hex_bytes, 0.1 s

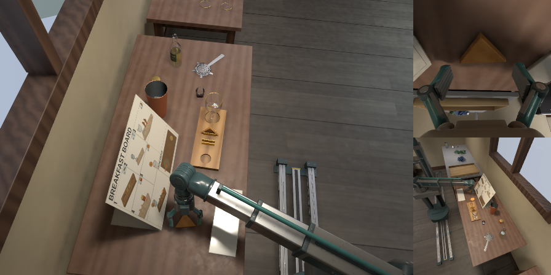R -31 1196 333, 3 90 -44, 100 0 8, 90. Base. Camera 2046, 3 86 51, 100 -4 0

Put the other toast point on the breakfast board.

80F80181E800800800102800800800
